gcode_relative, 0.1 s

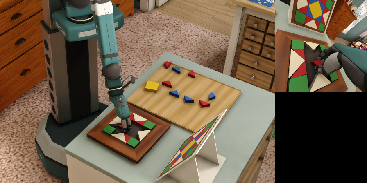R 645 -85 37, 5 8 -100, 96 -28 2, 19, tips 15 30 124, 24 64 125, 6 63 125. Base. Camera 1789 -756 1352, -64 41 -65, 51 86 4

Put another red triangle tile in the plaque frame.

G91 G1 X0.0 Y-0.3 Z0.1 A0.0 B0.0 C0.0 S23.7
